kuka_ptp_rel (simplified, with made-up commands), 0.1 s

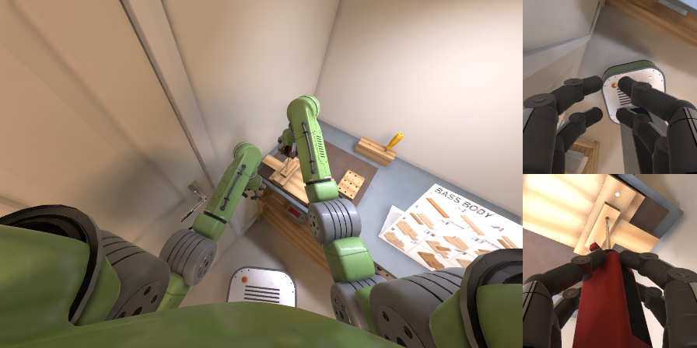R joints -15 3 77 35 40 -125 -28, 602 -69 233, 25 1 -97, 6 100 3, 10, tips 20 -10 143, 18 16 145, -18 25 146, -18 -21 145. L joints -17 -34 96 36 42 -123 135, 445 86 119, 0 0 -100, -25 -97 0, 14, tips 18 15 147, 18 -15 147, -18 -15 147, -18 15 147. Torso joints 809. Base. Camera 104 7 793, 55 5 -84, 10 -100 0

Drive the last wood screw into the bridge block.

R: PTP_REL {A1 -0.01, A2 0.08, A3 -0.40, A4 0.04, A5 -0.26, A6 0.43, A7 -0.24}
R: GRIP(0.0)
L: GRIP(14.1)
